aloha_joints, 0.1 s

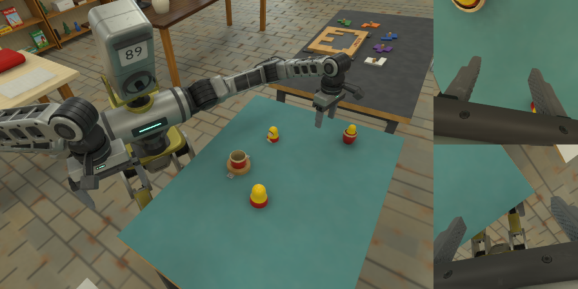R joints 148 31 -115 92 -42 98 -127, 377 -143 257, 0 0 -100, 0 -100 0, 110. L joints 142 93 -117 89 87 -115 6, 319 558 102, 1 0 -100, 17 -98 0, 62. Torso joints 238. Base. Camera 830 -72 730, -67 28 -69, 46 88 -10
[2.484, 1.621, -2.040, 1.559, 1.516, -2.007, 0.110, 0.56, 2.580, 0.548, -2.011, 1.613, -0.741, 1.713, -2.211, 1.00, 0.238, 0.000, 0.000, 0.000]

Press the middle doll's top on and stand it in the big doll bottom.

[2.173, 1.645, -1.731, 1.627, 1.549, -2.015, 0.199, 0.56, 2.583, 0.548, -2.014, 1.615, -0.740, 1.710, -2.212, 1.00, 0.238, 0.000, 0.000, 0.000]
